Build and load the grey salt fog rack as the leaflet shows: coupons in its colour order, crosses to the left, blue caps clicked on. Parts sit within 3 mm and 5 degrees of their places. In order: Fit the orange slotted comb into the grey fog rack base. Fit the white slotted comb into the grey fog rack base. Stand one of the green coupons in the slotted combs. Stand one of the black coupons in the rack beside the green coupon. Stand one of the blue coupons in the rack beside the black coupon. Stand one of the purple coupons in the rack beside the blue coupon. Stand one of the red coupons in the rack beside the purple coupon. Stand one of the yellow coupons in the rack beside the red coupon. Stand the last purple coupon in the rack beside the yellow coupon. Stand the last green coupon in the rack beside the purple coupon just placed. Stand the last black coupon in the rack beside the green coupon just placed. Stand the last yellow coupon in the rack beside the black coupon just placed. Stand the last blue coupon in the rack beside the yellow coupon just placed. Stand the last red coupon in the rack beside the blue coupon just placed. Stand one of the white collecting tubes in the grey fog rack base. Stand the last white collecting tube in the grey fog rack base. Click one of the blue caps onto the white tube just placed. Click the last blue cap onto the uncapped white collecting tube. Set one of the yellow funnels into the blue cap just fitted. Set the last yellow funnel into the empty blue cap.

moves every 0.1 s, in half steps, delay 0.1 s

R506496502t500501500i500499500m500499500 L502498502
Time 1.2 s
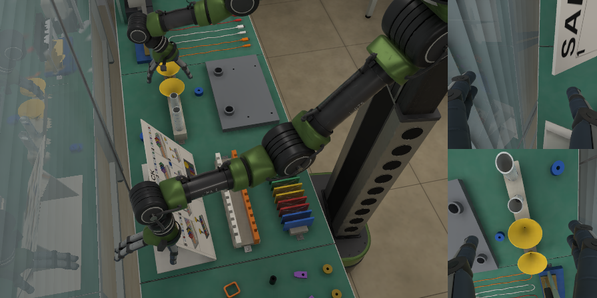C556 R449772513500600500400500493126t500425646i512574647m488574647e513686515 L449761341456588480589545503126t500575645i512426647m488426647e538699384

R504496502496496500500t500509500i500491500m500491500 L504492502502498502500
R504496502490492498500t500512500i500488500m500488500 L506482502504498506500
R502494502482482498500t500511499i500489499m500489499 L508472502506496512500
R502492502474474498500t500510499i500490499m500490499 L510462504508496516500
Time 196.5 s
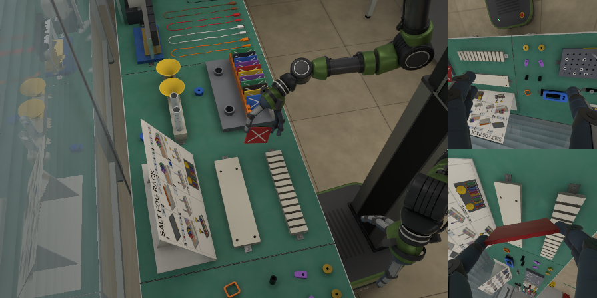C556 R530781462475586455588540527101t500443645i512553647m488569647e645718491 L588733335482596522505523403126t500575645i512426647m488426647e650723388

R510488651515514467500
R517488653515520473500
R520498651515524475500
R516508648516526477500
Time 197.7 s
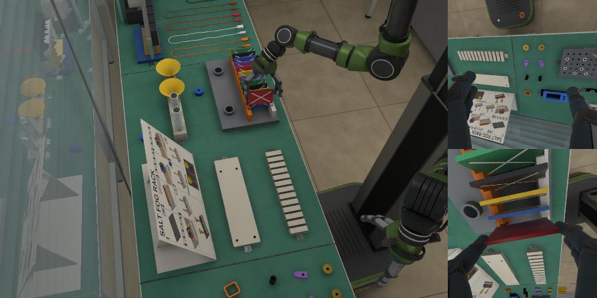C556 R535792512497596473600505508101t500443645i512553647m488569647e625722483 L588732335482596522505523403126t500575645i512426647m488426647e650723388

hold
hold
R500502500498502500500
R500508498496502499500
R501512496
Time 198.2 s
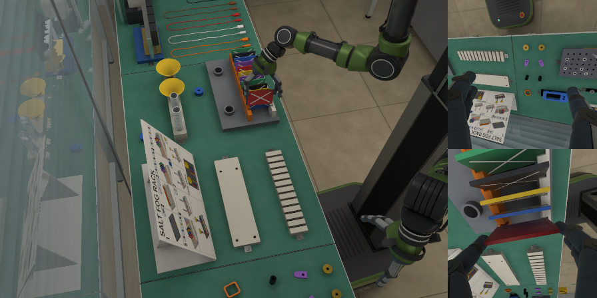C556 R534792512497596473600505508101t500443645i512553647m488569647e625722483 L588732335482596522505523403126t500575645i512426647m488426647e650723388

R503512495
R507510496
R511510497
R509512498
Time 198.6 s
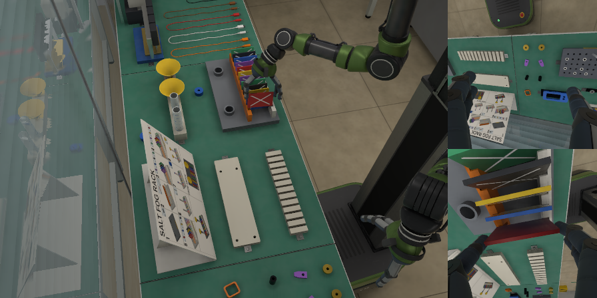C556 R535795511497596472600505507101t500443645i512553647m488569647e625722484 L588732335482596522505523403126t500575645i512426647m488426647e650723388

R505514495500500498500
R500518494501498494500
R496522491502496490500
R496522491503496488500
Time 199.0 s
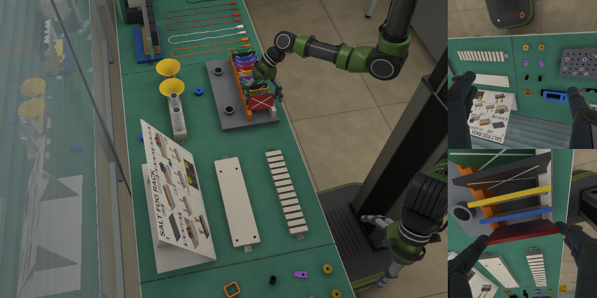C556 R535798510499596472600503508101t500443645i512553647m488569647e625722484 L588732335482596522505523403126t500575645i512426647m488426647e650723388

R496520491502496490500
R498514493
R499510496501498496500
hold
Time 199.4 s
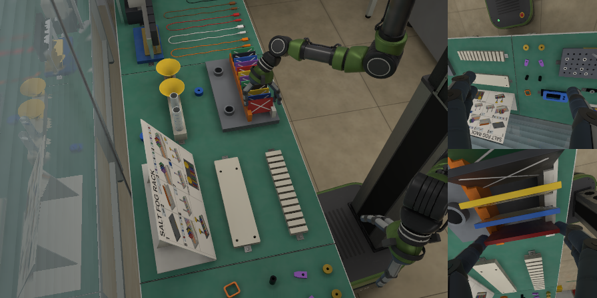C556 R534801508505596473599498510101t500443645i512553647m488569647e622723486 L588732335482596522505523403126t500575645i512426647m488426647e650723388

hold
hold
Rt500490500i500506500
Rt500487500i500511500
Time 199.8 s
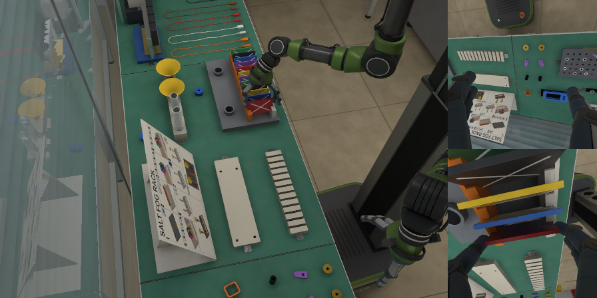C556 R534802508506596474599497510101t500443645i512553647m488569647e622723486 L588732335482596522505523403126t500575645i512426647m488426647e650723388

Rt500487499i500512499
Rt500491498i500512498
Rt500499500i500505499
Rt500503501i500501500
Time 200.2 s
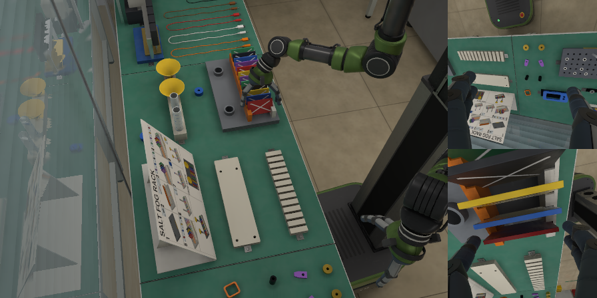C556 R534802508506596474599497510122t500428645i512567647m488569647e622723486 L588732335482596522505523403126t500575645i512426647m488426647e650723388

Rt500504501
Rt500503500
Rt500502500i500499500
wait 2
R502480507t500504500i500497500m500496500
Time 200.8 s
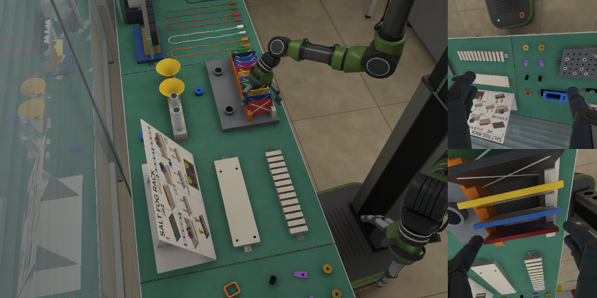C556 R534802508506596474599497510117t500433645i512566647m488569647e622723486 L588732335482596522505523403126t500575645i512426647m488426647e650723388

R499458512t500512500i500489500m500488500
R491430512500496502500t500512500i500489500m500488500
R479412503503492503500t500511500i500489500m500489500
R461400476507484504500t500512500i500489500m500488500
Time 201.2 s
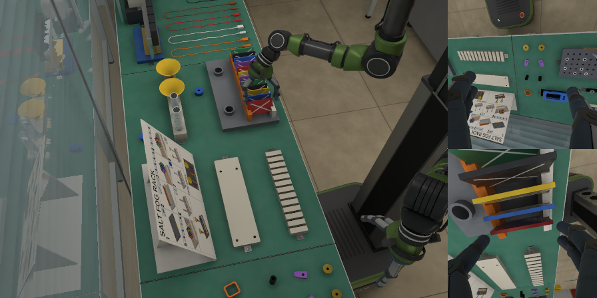C556 R533794510505596474599498512095t500444646i512556647m488558647e622723486 L588732335482596522505523403126t500575645i512426647m488426647e650723388

R446398445509474504500t500512500i500489500m500488500
R434402418511468505500t500512500i500489500m500488500
R430410402513466505500t500511500i500488500m500488500
R425420395513466507500t500505500i500495500m500489500
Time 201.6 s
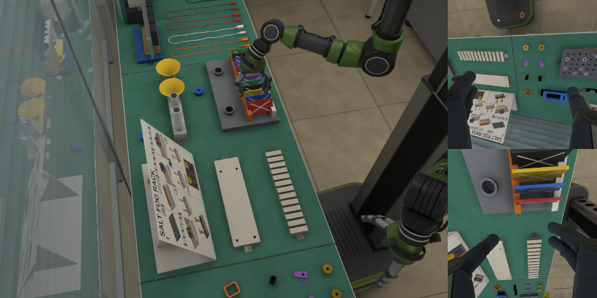C556 R523777500506598481596499526068t500458646i512543647m488544647e620723488 L588732335482596522505523403126t500575645i512426647m488426647e650723388

R426426391515468508500t500504500i500495500m500495500
R427428389515468508500t500501500i500499500m500499500
R427428387515470508500t500508498i500494499m500496499
R429430389515472508500t500501500i500498500m500498500
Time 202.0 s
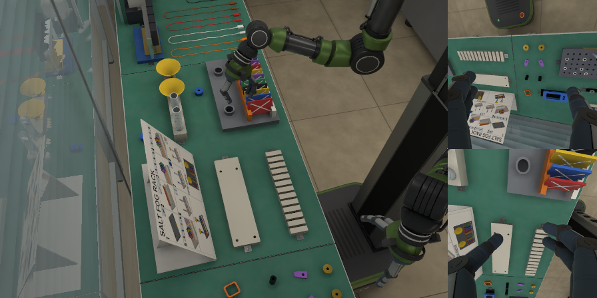C556 R510764482505600492590499545057t500463646i512537647m488537647e610723491 L588732335482596522505523403126t500575645i512426647m488426647e650723388

R432432394512476509500t500506499i500495499m500494499
R444442412508482508500t500497500i500501500m500500501
R457456434504488507500t500497500i500501500m500501500
R477474461
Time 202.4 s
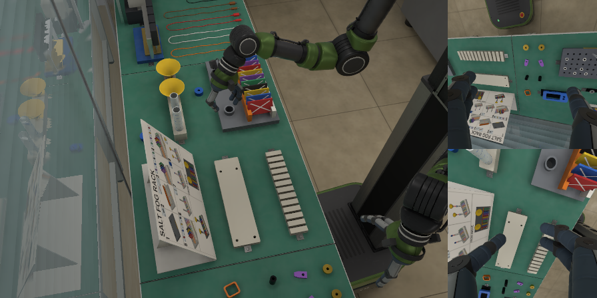C556 R498753464501600500583499556050t500466645i512534646m488533647e596721488 L588733335482596522505523403126t500575645i512426647m488426647e650723388

R492488484500496502500m500501500
hold
hold
R501498502
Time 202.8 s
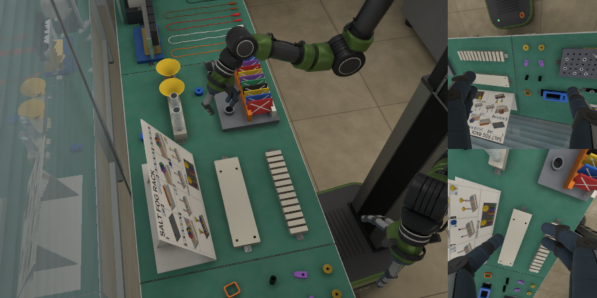C556 R496751461500600500581500558054t500464645i512535646m488535647e592721486 L588732335482596522505523403126t500575645i512426647m488426647e650723388

hold
B502496499
B506486498
B513472496
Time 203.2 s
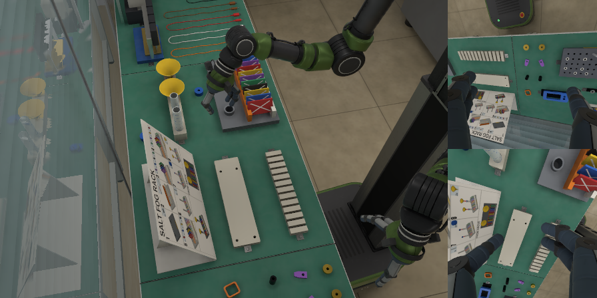C556 R496751462500600500581500558054t500464645i512535646m488535647e592721487 L587733336482596522505524403126t500575645i512426647m488426647e650723388

B518460494
R490506514 B521452493
B522450493
B521454493
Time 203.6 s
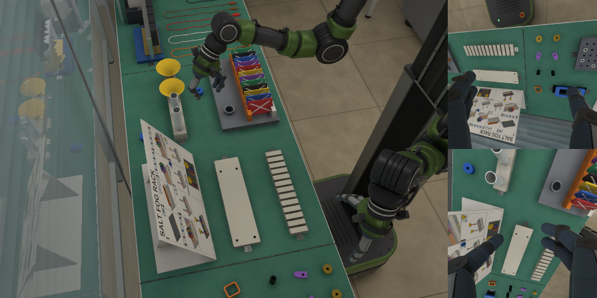C556 R483751480500600500582500557054t500464645i512535646m488535647e581720501 L572732352483596522503523403126t500575645i512426647m488426647e638723401

B517463494
B511476496
B505489498
B508494498
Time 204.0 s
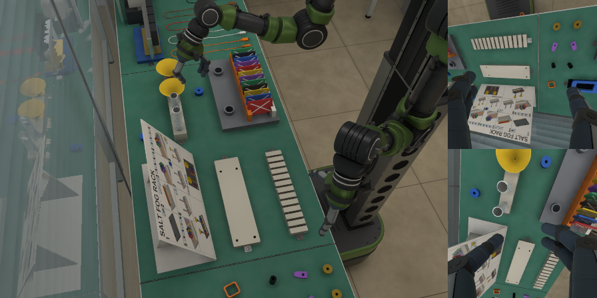C556 R472752495500600499583500555054t500464645i512535646m488535647e570721515 L559732367483596522502523403126t500575645i512426647m488426647e625723415

B520490496
B532483493
B538478492
B537478492
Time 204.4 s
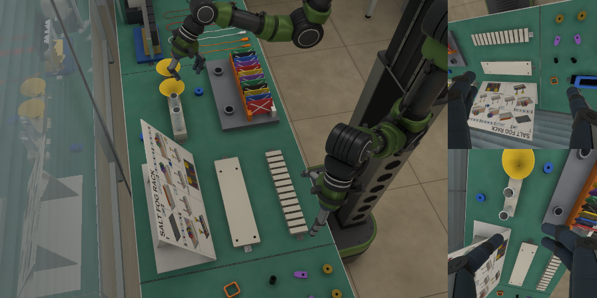C556 R465750497499600500584501554054t500464645i512535646m488535647e561720518 L550732367482596523500524403126t500575645i512426647m488426647e615723417

B529483494
B515491496
R526484491502500502500
hold
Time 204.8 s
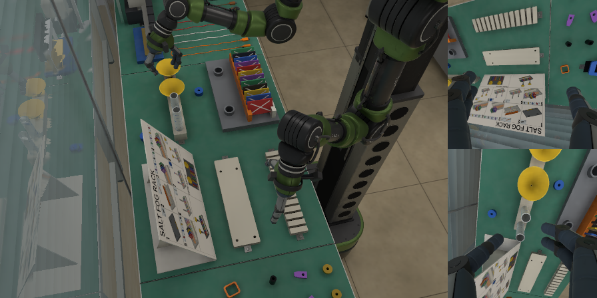C556 R448753506501600499585499553054t500464645i512535646m488535647e549721523 L531733375485596523499523403126t500575645i512426647m488426647e601723421

hold
hold
hold
hold
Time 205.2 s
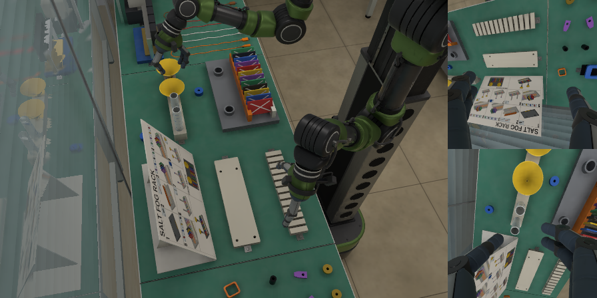C556 R454750503500600500585500553054t500464645i512535646m488535647e549721523 L537732372483596523499524403126t500575645i512426647m488426647e601723421

hold
hold
hold
hold
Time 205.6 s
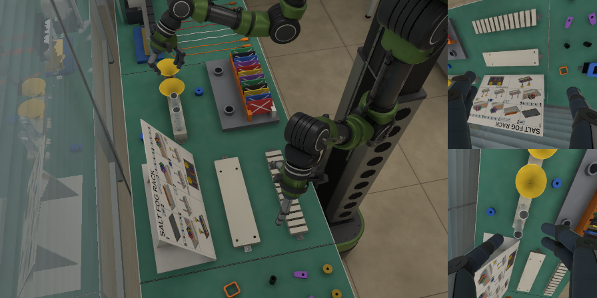C556 R451751505500600500585500553054t500464645i512535646m488535647e549720523 L534733373484596523499523403126t500575645i512426647m488426647e601723421

hold
R498502502
R498504502 L498502502
R500510502e500510500 L500510502e500510500
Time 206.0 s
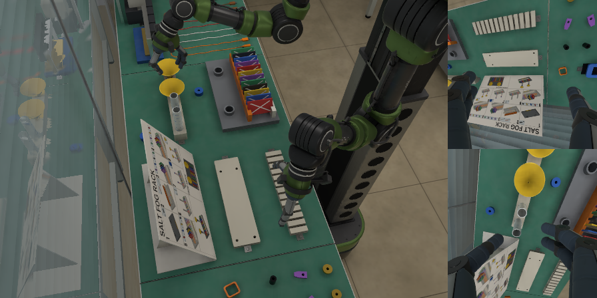C556 R452751504500600500585500553054t500464645i512535646m488535647e549720523 L535733373484596523499523403126t500575645i512426647m488426647e601723421

R504522501e500526500 L504524503e500526500
R506540501e500542500 L506540501e500542500
R504554501e500550500 L506554501e502550502
R502562500e500552500 L502562500e504552503
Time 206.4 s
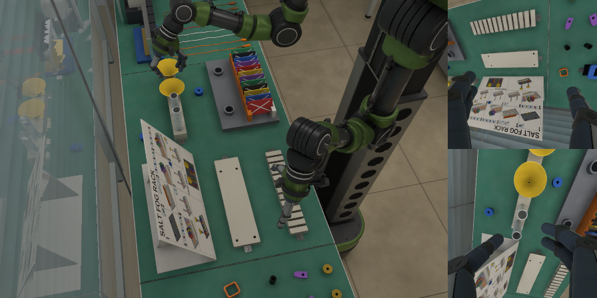C556 R452756504500600500585500553054t500464645i512535646m488535647e549724523 L535738373484596523499523403126t500575645i512426647m488426647e601727421

R500560500e500552500 L500562500e504552503
R500554500e500552500 L500554500e500552500
R502550500e500552500 L502552500e500552500
R504550501e500552500 L504550501e498552500
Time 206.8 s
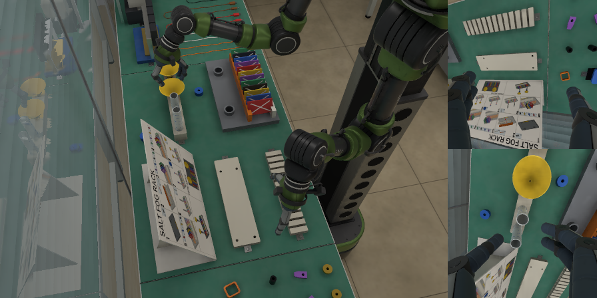C556 R452767504500600500585500553054t500464645i512535646m488535647e549733523 L535748373484596523499523403126t500575645i512426647m488426647e602736422

R504548501e500552500 L504550501e498552500
R502548500e498552500 L504548501e498552498
R502542500e496550499 L502542500e495552495
R500530500e494544499 L502530500e491546492
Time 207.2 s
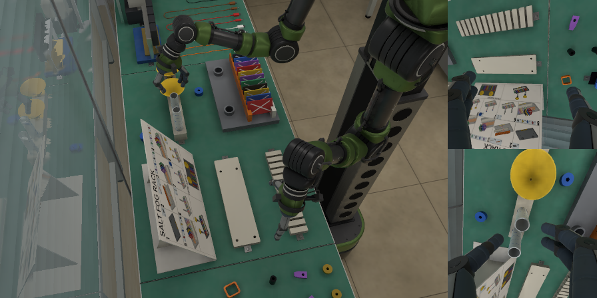C556 R452775504500600500585500553054t500464645i512535646m488535647e550742523 L535757373484596523499523403126t500575645i512426647m488426647e602745422

hold
hold
hold
hold
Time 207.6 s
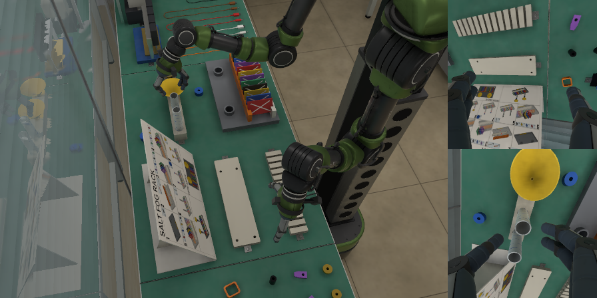C556 R452778504500600500585500553054t500464645i512535646m488535647e549748523 L535760373484596523499523403126t500575645i512426647m488426647e601751421

R504480503 L502500502
R504466503500500502500
R500484500
R500520498
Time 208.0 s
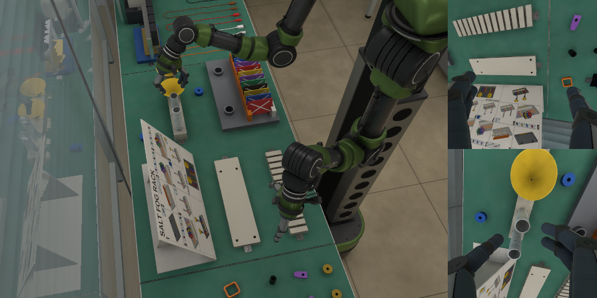C556 R452775504499600500585501553054t500464645i512535646m488535647e548748523 L535760373484596523499523403126t500575645i512426647m488426647e601751421

R500552498500500498500
R500566500
R502572500
R502572500
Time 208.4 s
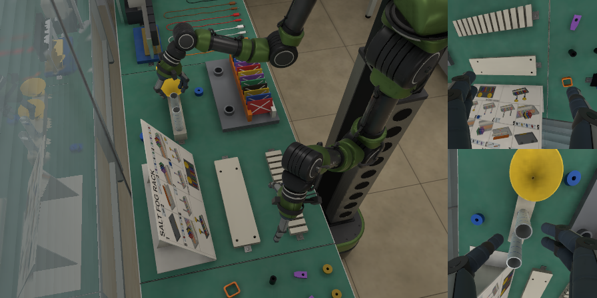C556 R452783504500600500585500553054t500464645i512535646m488535647e550748523 L535760373484596523499523403126t500575645i512426647m488426647e601751421

R502564500
R502554500
R504534503
hold
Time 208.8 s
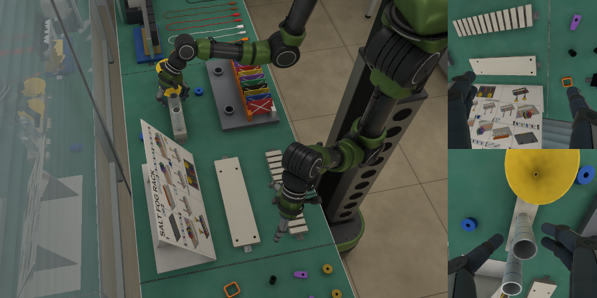C556 R452794504500600500585500553054t500464645i512535646m488535647e551748523 L535760373484596523499523403126t500575645i512426647m488426647e601751421

hold
hold
hold
R500512500t500505500i500495500m500495500
R500524500
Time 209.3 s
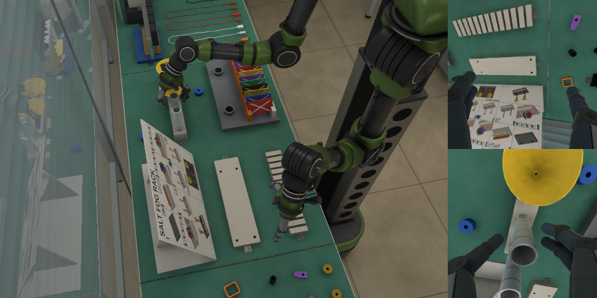C556 R452795504500600500585500553054t500464645i512535646m488535647e552749524 L535760373484596523499523403126t500575645i512426647m488426647e601751421

R500534500i500495500m500495500
R500532500t500504500i500495500m500495500
R502524500t500504500i500495500m500495500
R502516500t500504500i500495500m500495500
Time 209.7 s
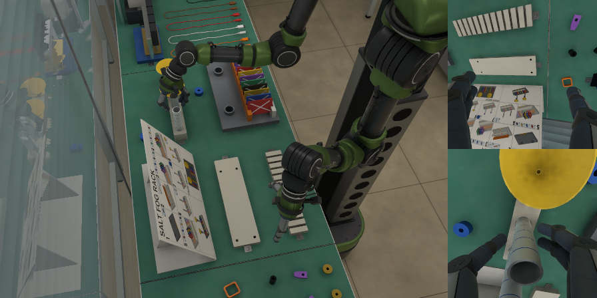C556 R451801504500600500585500553042t500470645i512529646m488529647e552749524 L535760373484596523499523403126t500575645i512426647m488426647e601751421

R502508500t500504500i500495500m500495500
R502504500t500504500i500495500m500495500
Rt500504500i500495500m500495500
Rt500504500i500495500m500495500
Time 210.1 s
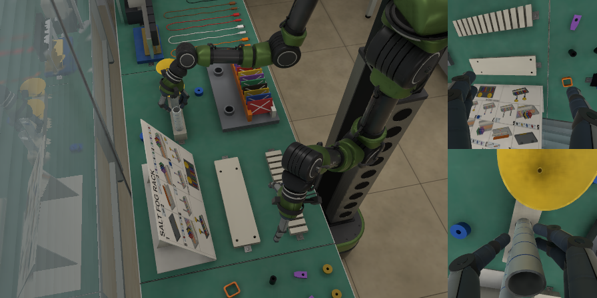C556 R451803504500600500585500553031t500474645i512523646m488523647e552749524 L535760373484596523499523403126t500575645i512426647m488426647e601751421

Rt500504500i500495500m500495500
Rt500504500i500495500m500495500
Rt500499500i500495500m500498500
Rt500506498i500496498m500495498
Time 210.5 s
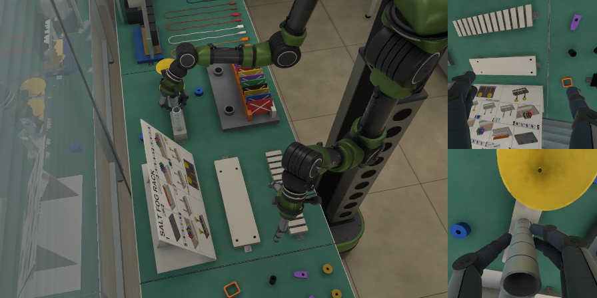C556 R451803504500600500585500553024t500478645i512518647m488518647e552749524 L535760373484596523499523403126t500575645i512426647m488426647e601751421

R502488500t500518493i500487495m500486495
R502468500t500524490i500485493m500483493
R502444500t500521491i500485494
R502424500t500521492i500484494m500482493
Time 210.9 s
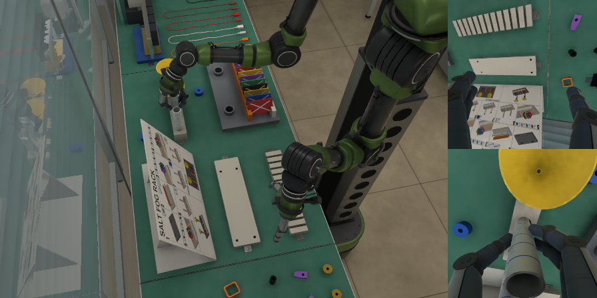C556 R452800504500600500585500553020t500480644i512517646m488518646e552749524 L535760373484596523499523403126t500575645i512426647m488426647e601751421

R503404505498500502500t500520492
R510384514495500503500t500522491i500482493m500481492
R523376531495500505500t500523490i500481492m500479491
R539378554495500505500t500526488i500479491m500477490
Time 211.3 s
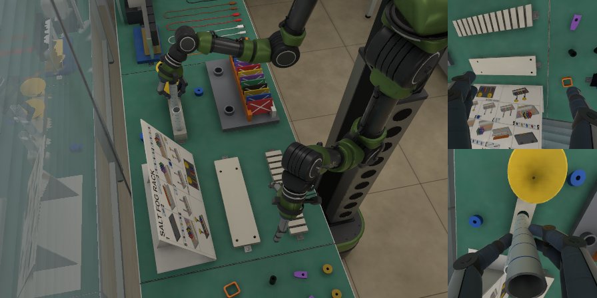C556 R452783505498600498585502553020t500480644i512517646m488517646e551748524 L535760373484596523499523403126t500575645i512426647m488426647e601751421

R555394577497502504500t500528486i500477490m500475489
R568416598500504502500
R579442612502506500500
R584464621502506498500
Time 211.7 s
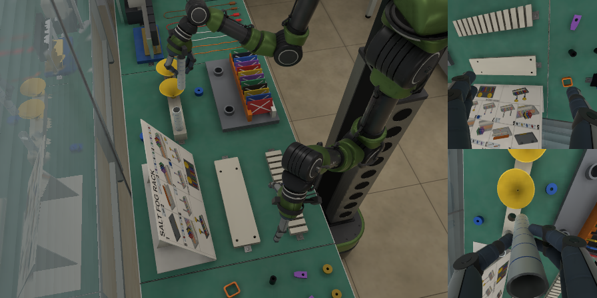C556 R461765519495600497586506551019t500481644i512517646m488518646e555749526 L535760373484596523499523403126t500575645i512426647m488426647e601751421

R587484626502508498500
R587500626505508497500
R587516624505510497500
R586532621505510495500
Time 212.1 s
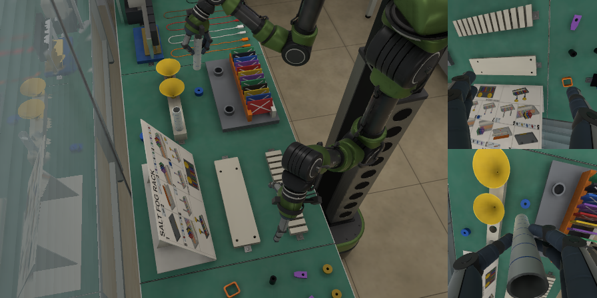C556 R476762540495600498588505548019t500481644i512517646m488518646e564750528 L535760373484596523499523403126t500575645i512426647m488426647e601751421

R579554612505510495500
R569580600503508494500
R555598577503506494500
R537606552501504496500
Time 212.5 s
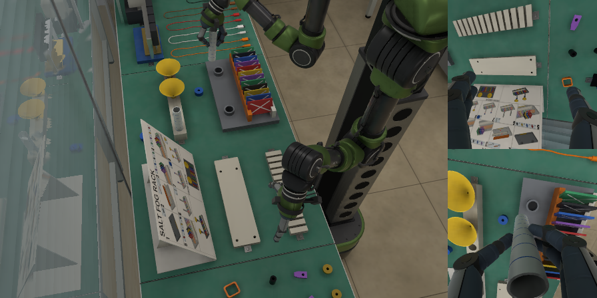C556 R489772559498600500590502543019t500481644i512517646m488518646e573751525 L535760373484596523499523403126t500575645i512426647m488426647e601751421

R521594528501504496500
R510574512
R506546503
R504524501500500500500t500527487i500476489m500474488
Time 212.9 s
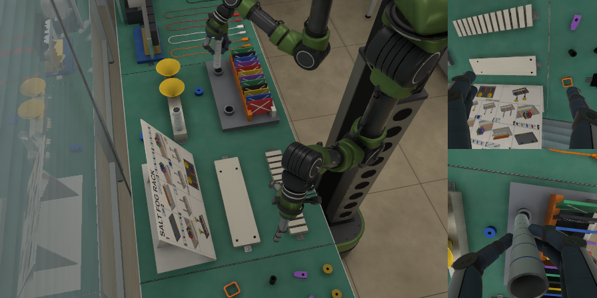C556 R492788564500600500591500541019t500481644i512517646m488518646e576750522 L535760373484596523499523403126t500575645i512426647m488426647e601751421

hold
hold
hold
R502504500501500496500
R502510500501500492500
